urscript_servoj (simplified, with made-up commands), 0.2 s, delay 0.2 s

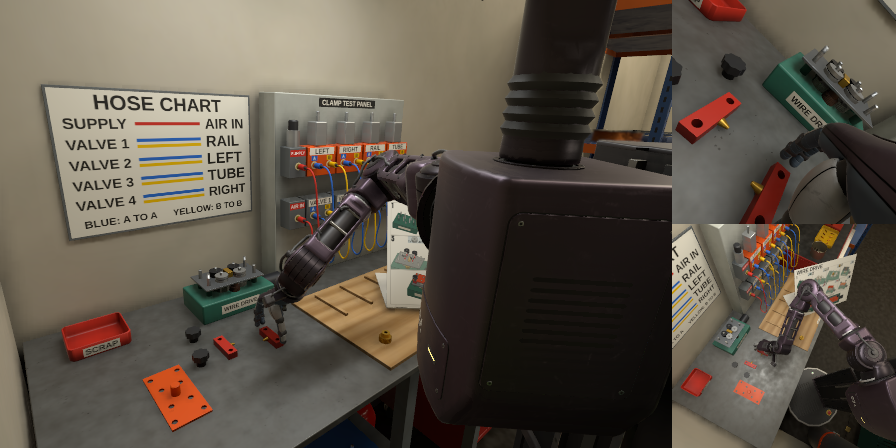R joints 80 83 -123 123 21 -66 114, 363 -380 27, 0 0 -100, 72 -69 0, 75, tips 13 -5 104, 20 83 106, 6 83 106, -8 34 54, -18 33 47. Torso joints 727. Base. Camera 203 325 497, 4 -95 -30, -100 -5 4
servoj([1.3979, 1.4418, -2.1425, 2.1550, 0.3664, -1.1480, 1.9870])
rq_move(17)
set_thumb([0.013, -0.005, 0.104])
set_index([0.020, 0.083, 0.106])
set_middle([0.006, 0.083, 0.106])
set_ring([-0.008, 0.034, 0.054])
set_little([-0.018, 0.033, 0.047])
set_torso([0.727])
set_base([0.000, 0.000, 0.0000])

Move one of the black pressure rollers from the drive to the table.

servoj([1.5006, 1.5742, -2.0465, 2.1711, 0.5101, -1.0670, 1.6266])
rq_move(124)
set_thumb([0.013, 0.011, 0.105])
set_index([0.020, 0.068, 0.105])
set_middle([0.006, 0.068, 0.106])
set_ring([-0.008, 0.034, 0.056])
set_little([-0.017, 0.033, 0.050])
set_base([0.000, 0.000, 0.0002])
